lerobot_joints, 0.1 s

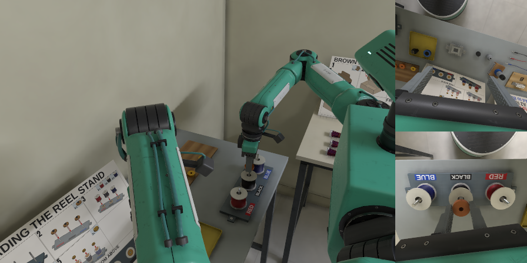R joints 97 58 -102 135 -92 83 -108, 404 -227 919, 1 1 -100, -8 100 1, 32. L joints 136 57 -109 114 120 -99 55, 464 285 1168, 0 0 -100, 0 100 0, 110. Torso joints 587. Base. Camera 228 643 1644, 33 -77 -55, -93 -37 -3
{"right_j1.pos": 97.4, "right_j2.pos": 58.5, "right_j3.pos": -101.9, "right_j4.pos": 135.3, "right_j5.pos": -91.7, "right_j6.pos": 82.8, "right_j7.pos": -107.9, "right_grip.pos": 29, "left_j1.pos": 136.0, "left_j2.pos": 56.7, "left_j3.pos": -109.2, "left_j4.pos": 113.7, "left_j5.pos": 120.2, "left_j6.pos": -98.7, "left_j7.pos": 55.1, "left_grip.pos": 100, "t1.pos": 587.1, "forward.pos": 0.0, "left.pos": 0.0, "turn_left.pos": 0.0}

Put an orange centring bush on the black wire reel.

{"right_j1.pos": 96.8, "right_j2.pos": 58.4, "right_j3.pos": -102.2, "right_j4.pos": 135.3, "right_j5.pos": -92.4, "right_j6.pos": 82.5, "right_j7.pos": -107.8, "right_grip.pos": 18, "left_j1.pos": 136.0, "left_j2.pos": 56.7, "left_j3.pos": -109.2, "left_j4.pos": 113.7, "left_j5.pos": 120.2, "left_j6.pos": -98.7, "left_j7.pos": 55.1, "left_grip.pos": 100, "t1.pos": 587.1, "forward.pos": 0.0, "left.pos": 0.0, "turn_left.pos": 0.0}
